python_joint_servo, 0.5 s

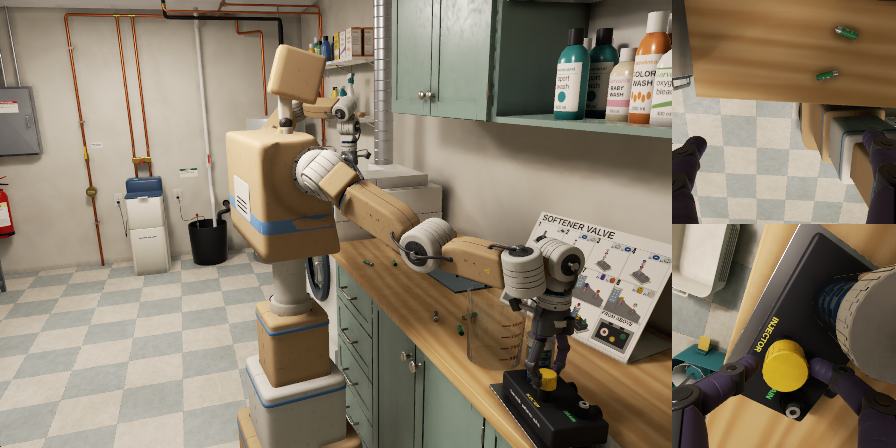R joints 41 50 54 35 -62 -102 -20, 293 -712 105, 0 0 -100, 97 23 0, 40, tips 0 -29 146, 0 28 146. L joints 132 49 -122 106 -84 26 -129, 366 368 275, 0 0 -100, 0 -100 0, 126, tips 0 75 146, 0 -74 147. Torso joints 618. Base. Camera -390 -1352 642, 36 90 -26, 92 -38 -2
right.servo_j([0.714, 0.877, 0.948, 0.619, -1.076, -1.783, -0.347])
right.gripper.move(0.040)
right.move_thumb(0.000, -0.029, 0.146)
right.move_index(0.000, 0.028, 0.146)
left.servo_j([2.306, 0.847, -2.129, 1.852, -1.466, 0.447, -2.246])
left.gripper.move(0.126)
left.move_thumb(0.000, 0.075, 0.146)
left.move_index(0.000, -0.074, 0.147)
torso.move(0.618)
base.move(0.000, 0.000, 0.000)

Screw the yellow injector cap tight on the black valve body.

right.servo_j([0.714, 0.879, 0.943, 0.615, -1.072, -1.780, -0.352])
right.gripper.move(0.032)
right.move_thumb(0.000, -0.021, 0.146)
right.move_index(0.000, 0.027, 0.146)
